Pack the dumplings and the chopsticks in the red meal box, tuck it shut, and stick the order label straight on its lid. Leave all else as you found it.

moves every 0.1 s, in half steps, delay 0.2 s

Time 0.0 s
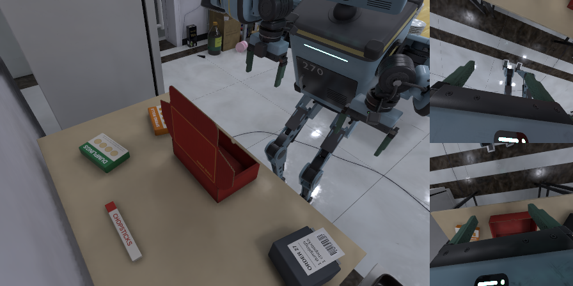C544 R545609439500600500568500427110e505567505 L607626383500600500432500573110e678584359

hold
R500490500 L500488500
R500474500 L500470500
R500446500 L500438500
R500418500 L500404500
R500420500 L500384500
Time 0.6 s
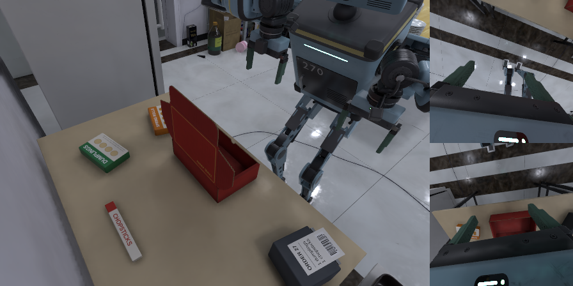C544 R544603439500600500568500427110e506564505 L607619383500600500432500573110e678581359

R501442502 L498380501e476444511
R500468500 L498400501
L500432500
L500464500
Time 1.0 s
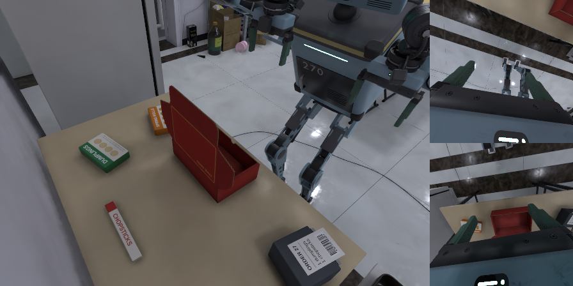C544 R545590439499600500568500427110e509559504 L607594383499600500432500573110e673571361

hold
hold
hold
hold
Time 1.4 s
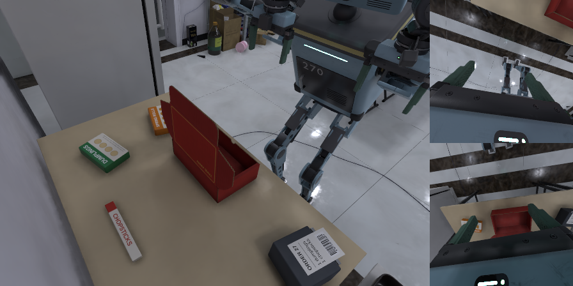C544 R545590439499600500568500427110e509559504 L607590383500600500432500573110e672569361

B501500500
B506498499
R500500500 L499500498 B516496498
B527493496
B537491494
B546488493
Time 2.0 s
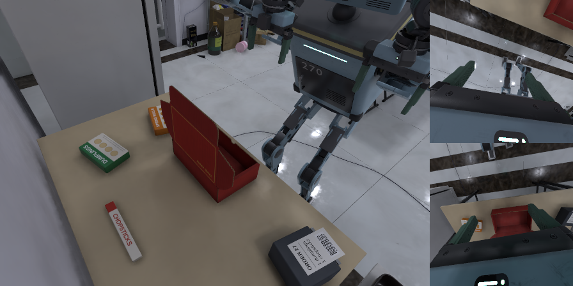C544 R541589438499600499568500426110e503559502 L603589381499600500432500574110e665569358

B553487492
B559485491
B563484491
B564484491
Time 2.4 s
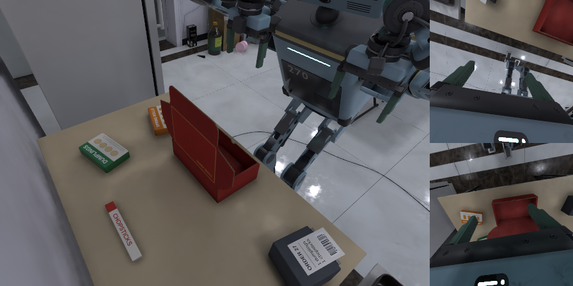C544 R520589430499600500566500425110e483559494 L581590371499600500434500575110e641569346

B564484490
B561484491
B558485491
B552487492
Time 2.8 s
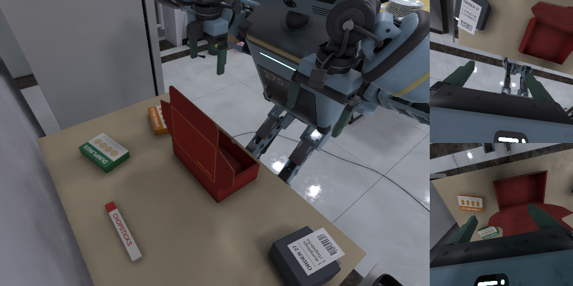C544 R492590419499600500564500423110e457559485 L551590359500600500436500577110e611569333

B545489493
B537491495
B528493496
B517495497
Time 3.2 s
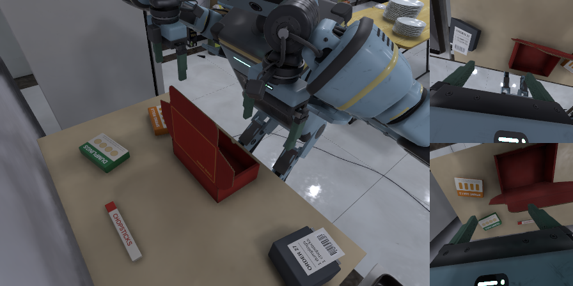C544 R470590412500600500562500422110e438559479 L528590350500600500438500579110e589569323

hold
hold
hold
hold
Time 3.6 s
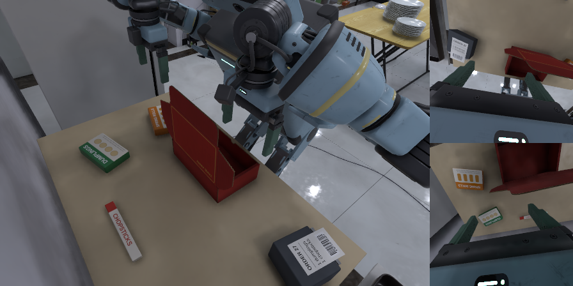C544 R464590410500600500562500421110e434559478 L521590348500600500439500579110e584569321

hold
hold
hold
hold
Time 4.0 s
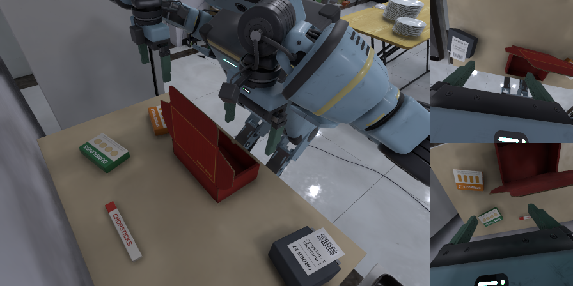C544 R464590410499600500562500421110e434559478 L522590348500600500439500579110e585569321

R491508500500506500500 L495506494502496495460
R481520498500512500500 L484512485505492487460
R463540497500524500500 L469522471509486476460e461488505
R447556496500536500500 L458532458511480466460e449470513
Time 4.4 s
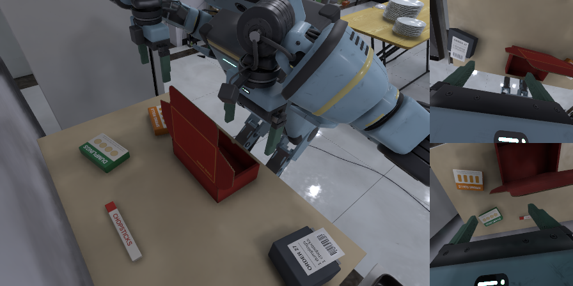C544 R463591410499600500559500419110e433560478 L521591347502600501437501578096e582569321

R436568495500544500500 L448540451512474459468e431460522
R429576496500548500500 L442544448514470454500e409458532
R422584495500554500500 L435554455512464459500e395474536
R418588494500558500500 L426564469506456466500e388502535
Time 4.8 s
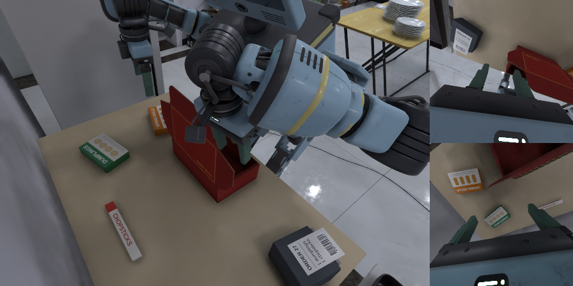C544 R452604409499600500534500406110e429567482 L511598338528595514427512567042e567562326

R415592493500560500500 L419576487500448476500e395522531
R413592494500560500500 L416586504491442485500
R416592495500558500500 L413590517488440493500
R418590494501558502500 L408592521487440500500
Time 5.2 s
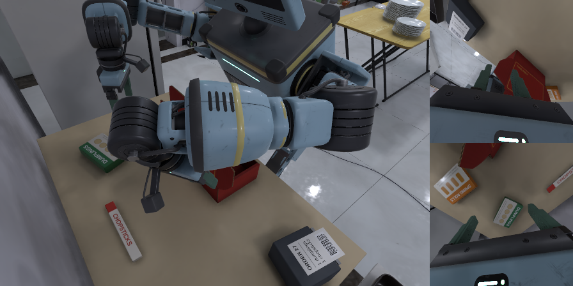C544 R433623407500600500491500400110e426576484 L495612333542586531412529539042e544565333

R424582494501552502500 L402590517486438507500
R436568495498544501500 L395586512487440515500
R454550497498532501500 L387580509487440524500
R472530498499520503500 L383574504486442531500
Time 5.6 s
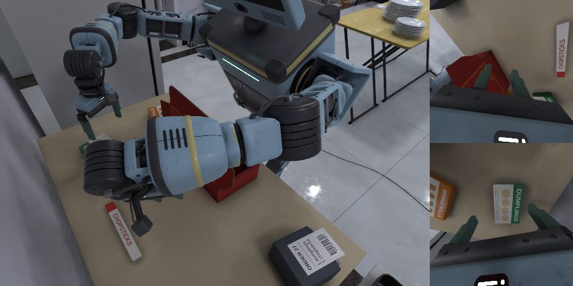C544 R416642406500600501451501413110e424586483 L474631336526589538405530493042e532577336

R486514498499510503500 L392562500487450533500
L409550499489458529500
L432536501493468523500
L456522501496480515500
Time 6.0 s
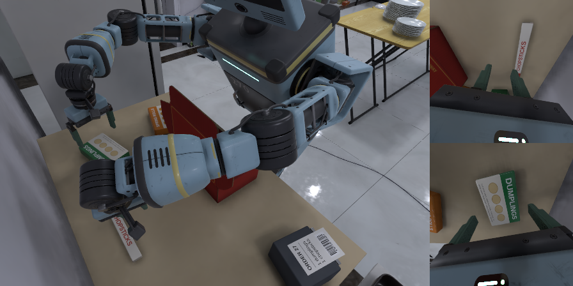C544 R410648405500600500440500420110e424588482 L451646336493594533412509454042e527584339

L476512500497490508500
hold
hold
hold
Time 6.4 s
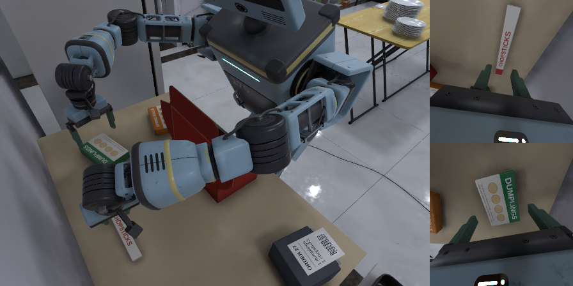C544 R410648405500600500440499420110e424588482 L443651336481594528418500443042e526586339

R500516500 L501516502501498502500
R501538502e499510498 L500534504
R499564503 L499560507500496500500
R498578501 L499574507
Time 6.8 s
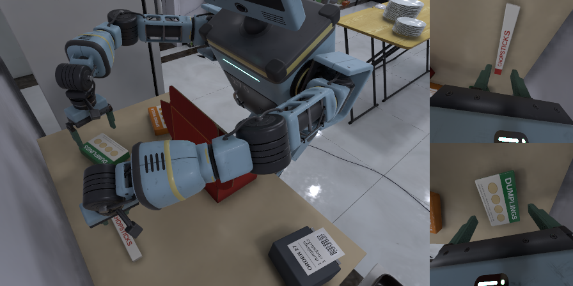C544 R410650406500600500440499420110e424589482 L443653336480594528418500442042e527588339

R498578501 L501572506500498500500
R500560500 L499554503500498500500
R500538500500500500500 L500536500
R501524502 L500522500
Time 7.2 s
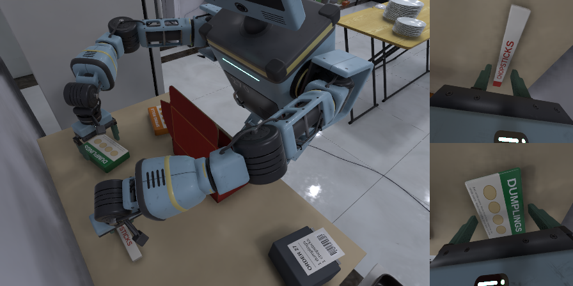C544 R410665406500600500440500420110e424597481 L443667337480594527420500440042e526596339

R500512500 L500512500e497500504
hold
R499500498
hold
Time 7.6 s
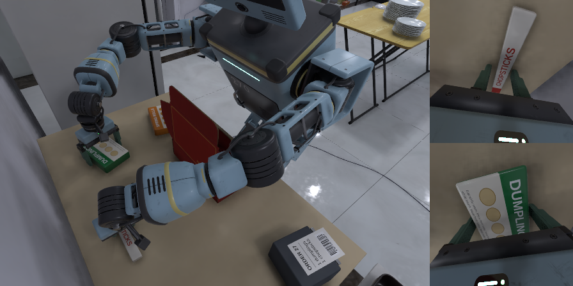C544 R410670406500600500440500420110e424599480 L443670337479594527420500440042e525596340

hold
hold
R499500498500500500497 L500512500500500500497
hold
R499502498500500500497
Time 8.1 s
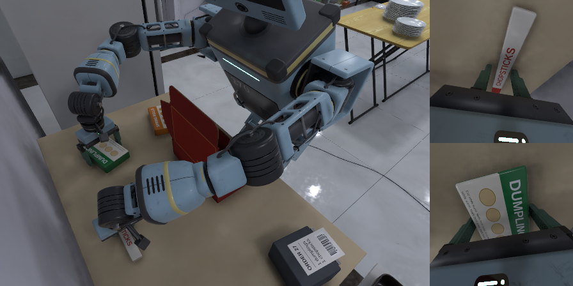C544 R410670406500600500440500420110e424598480 L443670337480594528420500440042e525596340

L499512498498500501497
R498502501500500500497
L499512498498500501497
R497500499502500499497
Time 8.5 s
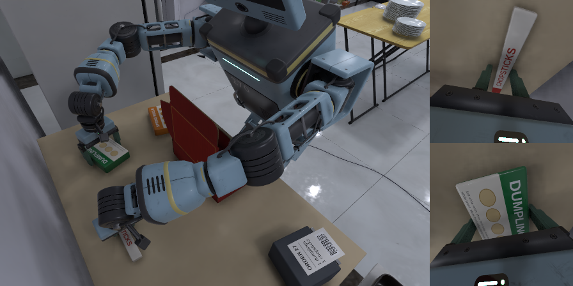C544 R411670406500600500440499420102e424598481 L443670337480594527420500440038e525596340

L496512497501500502497
R499502498500500500497
L496512497498500501497
L499512498
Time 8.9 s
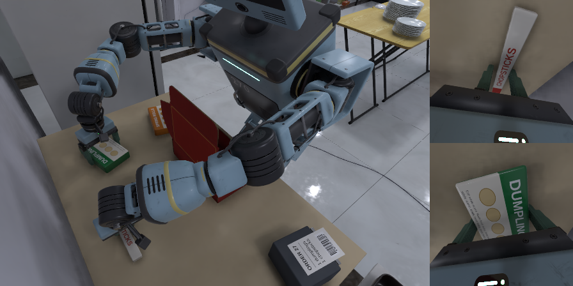C544 R410670406500600500440500420099e424598480 L443670337480594528420501440032e525597340

L498512496498500501497
hold
L496512497498500501497
hold
